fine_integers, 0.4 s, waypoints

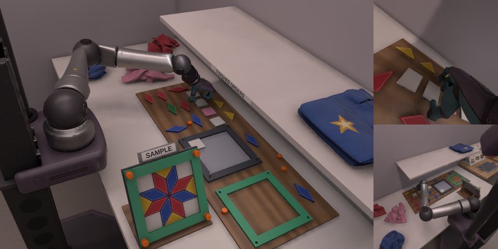R 623 174 23, 0 0 -100, 100 -3 0, 31, tips 15 15 108, 16 78 108, 6 43 74, -10 40 66, -22 39 59. Base. Camera -6 -810 851, 38 67 -64, 89 -45 7
62259,17355,2324,-22537,-21882,-51,3065,1545,1533,10779,1574,7847,10807,617,4349,7412,-960,4034,6612,-2161,3891,5923,0,0,0

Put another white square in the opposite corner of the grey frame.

62291,17352,1021,-22501,-21888,-67,3085,1548,1526,10780,1548,7837,10799,619,4350,7423,-964,4008,6603,-2136,3913,5914,-12,6,0
